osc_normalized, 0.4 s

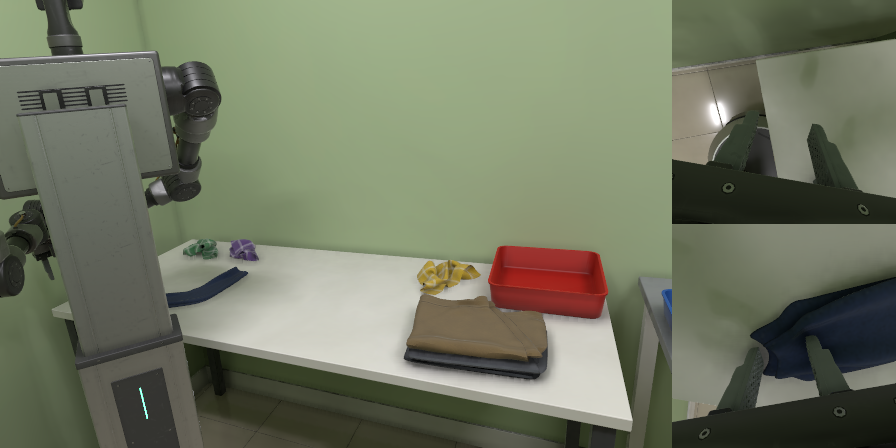R 332 1 15, -2 -7 -100, -31 -95 7, 44. L 426 180 132, 21 -1 -98, 34 -94 8, 50. Base. Camera -1159 -72 636, 88 -38 -30, -42 -91 -8

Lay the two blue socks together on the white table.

[-0.017, -0.038, -0.001, 0.000, 0.000, 0.000, 0.42, 0.000, 0.000, 0.000, 0.000, 0.000, 0.000, 0.09, 0.000, 0.000, 0.000]
